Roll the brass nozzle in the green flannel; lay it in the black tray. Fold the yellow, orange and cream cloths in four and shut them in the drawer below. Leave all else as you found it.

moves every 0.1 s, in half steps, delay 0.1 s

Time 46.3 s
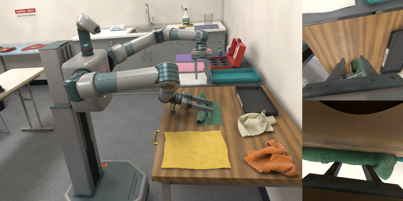C525 R572663560595528488515494599070e509591502 L568644621495593463599500487061e505584700

hold
hold
hold
R496498500497498501503
R496492500497498501505
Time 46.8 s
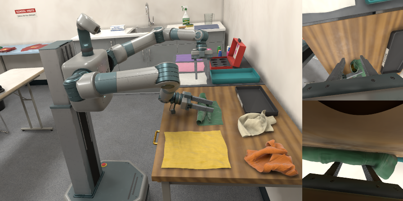C525 R572663560595528488514494599071e509591502 L568644621495593463599500487061e505584700

R496486500
R497482498498500499518e499486502
R497482498501502498500e500490504
R495488497503504499517
R495494497505504499500
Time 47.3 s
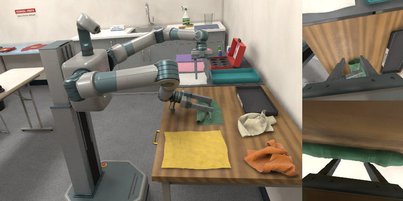C525 R572660560595528488514495599106e509589502 L568644621495593463599500487061e505584700

R494496494505506499518
R492494493505506499500
R490494494
R485492498503502499500
R478490499
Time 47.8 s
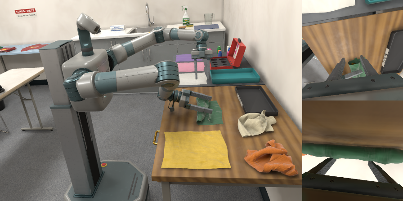C525 R570659559595528485518491598128e509589502 L568644621495593463599500487061e505584700

R470486499
R465486500e500492504
R465486500
R468490502
R478498501
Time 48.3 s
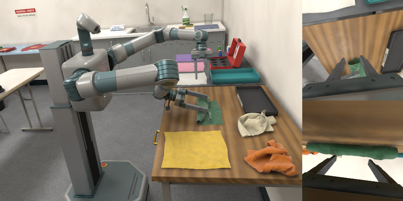C525 R563657560595528485518491598128e509588502 L568644621495593463599500487061e505583700

R488506500
R491512499
R494516499
R494514499
R496512500
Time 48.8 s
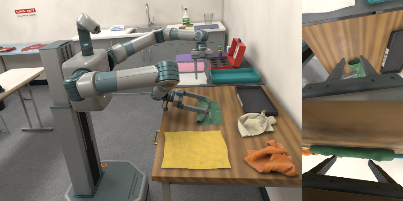C525 R562659560595527485518491598128e509590503 L568644621495593463599500487061e505583700

hold
hold
hold
hold
R498508499
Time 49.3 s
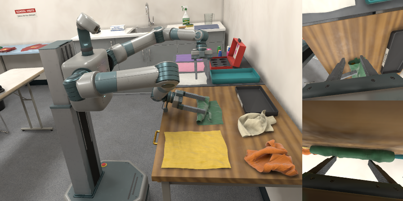C525 R561660560595526485518492598128e509591504 L568644621495593463599500487061e505584700

hold
R501510498
R504510498503500502500
R508512498
R514512496e499502497
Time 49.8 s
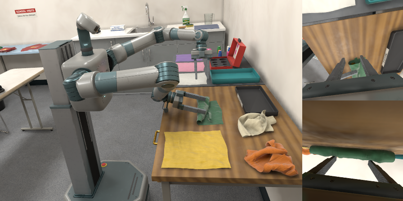C525 R562660560595526484518492598128e509591504 L568644621495593463599500487061e505584700

R521512496502498504500
R525514496
R530514497
R531512495
R534514494
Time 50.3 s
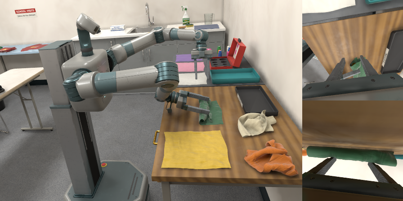C525 R568660559595527485518491598127e509590502 L568644621495593463599500487061e505584700

R535516492499498502500
R534516494e501504503
R528514496
R524512495
R519510495
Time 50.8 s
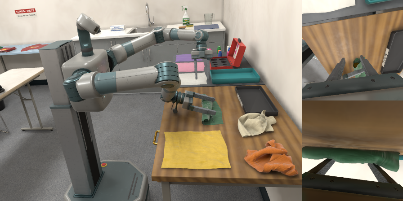C525 R575662558595527486517491598127e509590501 L568644621495593463599500487061e505584700

R515510497
R510510499
R505508499
hold
hold
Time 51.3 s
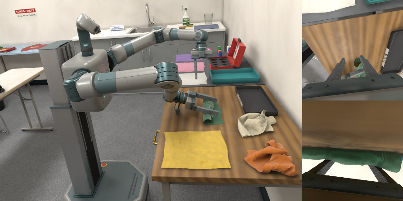C525 R578662558595528486517492598128e509591501 L568644621495593463599500487061e505584700

hold
R498502499
R496494500
R495486501
R492478502
R490476506 L497496498
R485478510501500498500
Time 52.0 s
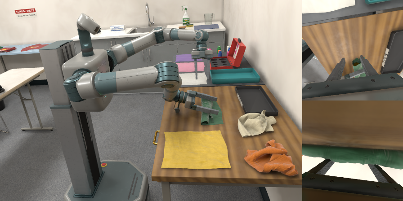C525 R578661558595528486517492598128e508589501 L568644621495593463599500487061e505584700

R483482518e503494515
R481486521503500499500e503494523
R479488520
R478492517
R480496511
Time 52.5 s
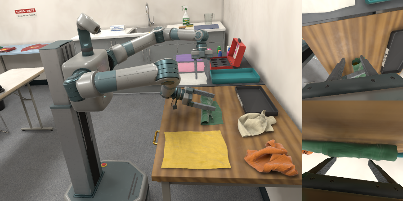C525 R574657563595528487517490598128e509587504 L568644621495593463599500487061e505584700

R481504505
R483510502
R483514502
R487512502
R490510501
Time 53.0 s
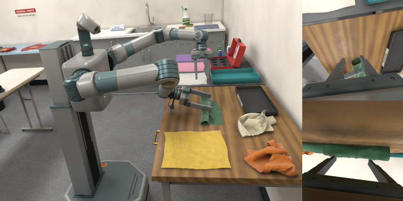C525 R570659564595528487517490598128e509589505 L568644621495593463599500487061e505584700

hold
hold
hold
R497502498
R497506498
